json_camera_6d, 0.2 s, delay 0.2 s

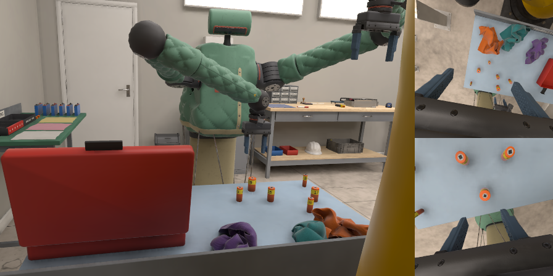R 197 52 1288, -4 97 22, -98 1 -22, 62. L 489 -242 919, -4 97 23, -97 1 -23, 110. Base. Camera 504, 4 -97 -22
{"right": {"position": [0.197, 0.052, 1.288], "rotation": [0.212, 0.224, -0.951, -0.976, 0.008, -0.216], "gripper": 0.062}, "left": {"position": [0.489, -0.242, 0.919], "rotation": [0.223, 0.230, -0.947, -0.974, 0.013, -0.226], "gripper": 0.110}, "base": [0.000, 0.000, 0.000]}

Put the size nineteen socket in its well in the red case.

{"right": {"position": [0.194, 0.085, 1.289], "rotation": [0.212, 0.224, -0.951, -0.976, 0.008, -0.216], "gripper": 0.062}, "left": {"position": [0.489, -0.242, 0.919], "rotation": [0.223, 0.231, -0.947, -0.974, 0.014, -0.226], "gripper": 0.110}, "base": [0.000, 0.000, 0.000]}
